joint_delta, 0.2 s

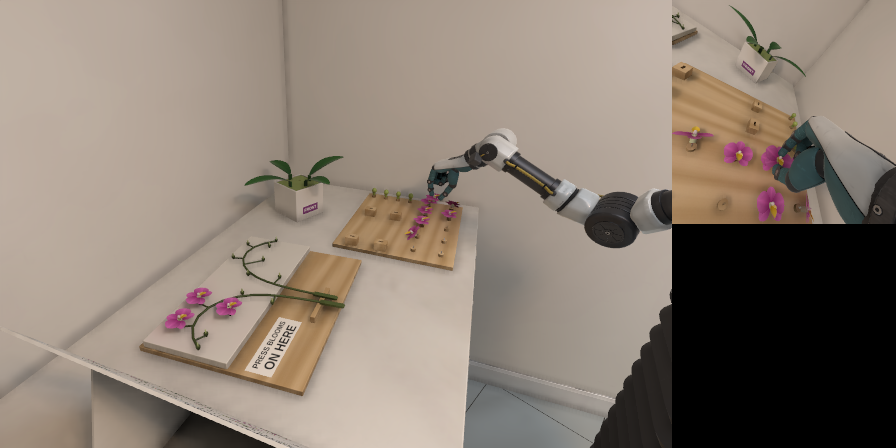R joints 41 25 76 21 -67 1, 653 -427 901, 19 -1 -98, 97 -12 19, 5, tips 15 32 124, 16 60 125, 6 44 69, -10 41 61, -21 40 55. Torso joints 306. Base. Camera 401 619 1333, 44 -77 -46, -87 -50 2

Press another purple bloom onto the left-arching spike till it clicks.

R531483442446536533495t500502499i500495499m500500500r500499500l500499501 B500500500
